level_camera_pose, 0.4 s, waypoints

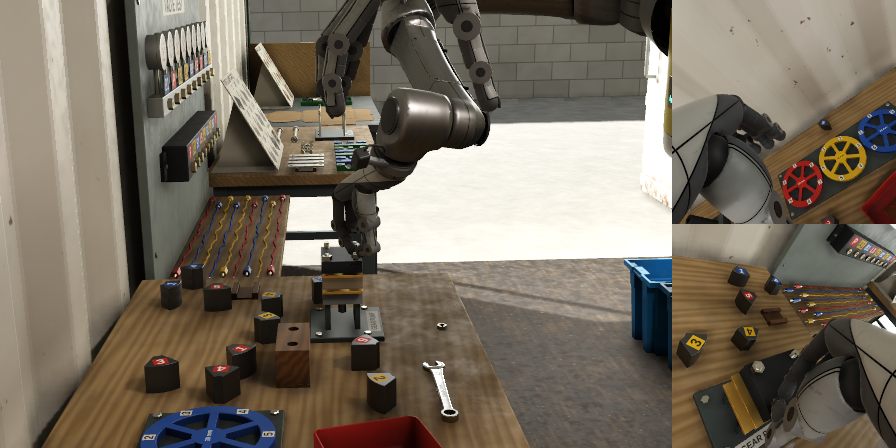R 24 373 1266, 0 100 -1, -58 1 82, 0, tips 18 39 123, 19 62 124, 7 47 74, -11 44 66. L 60 84 729, 0 100 0, 100 0 2, 104, tips 9 10 133, 25 -112 135, 6 -113 135, -11 -113 131. Base. Camera 1349, 0 25 97, 100 2 0
R506593566500600499442501582000t500500500i500500500m500500500r500500500 L515521432500600500600500502104t500500500i500500500m500500500r500500500 B500500500

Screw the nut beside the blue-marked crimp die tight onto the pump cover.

R506593567500600500445500583000t501507498i501496498
